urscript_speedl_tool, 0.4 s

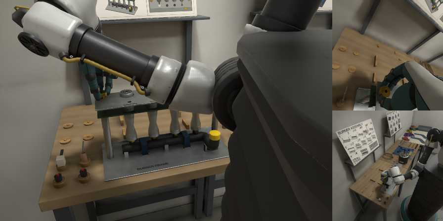R -156 200 518, 0 100 0, 13 0 99, 19, tips 16 30 124, 24 64 126, 6 63 125, -10 42 56, -22 41 51. Base. Camera 393, -1 44 90, 100 2 0

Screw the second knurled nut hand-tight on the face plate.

speedl(in_tool([0.000, 0.002, 0.000, 0.00, 0.00, -1.49]), a=5)
rq_move(184)
set_thumb([0.000, -0.023, 0.003])
set_index([0.001, 0.018, 0.002])
set_middle([0.000, 0.019, 0.003])
set_ring([0.001, -0.003, 0.001])
set_little([-0.001, -0.002, 0.003])
set_base([0.000, 0.000, 0.000])
